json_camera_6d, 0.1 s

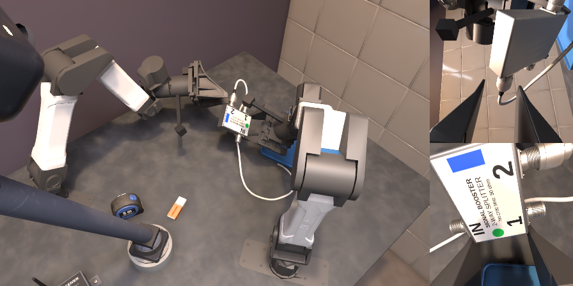R 90 -42 920, -48 9 87, 25 -94 24, 59. L 26 -117 893, 99 -5 -15, 15 23 96, 42. Camera 783, 0 -62 -78
{"right": {"position": [0.090, -0.042, 0.920], "rotation": [-0.838, -0.335, -0.430, 0.252, -0.938, 0.239], "gripper": 0.059}, "left": {"position": [0.026, -0.117, 0.893], "rotation": [0.011, 0.973, -0.230, 0.152, 0.225, 0.962], "gripper": 0.042}}

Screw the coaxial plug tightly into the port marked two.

{"right": {"position": [0.092, -0.044, 0.919], "rotation": [-0.855, -0.294, -0.427, 0.216, -0.951, 0.223], "gripper": 0.049}, "left": {"position": [0.005, -0.128, 0.883], "rotation": [0.042, 0.987, -0.154, 0.137, 0.147, 0.979], "gripper": 0.042}}
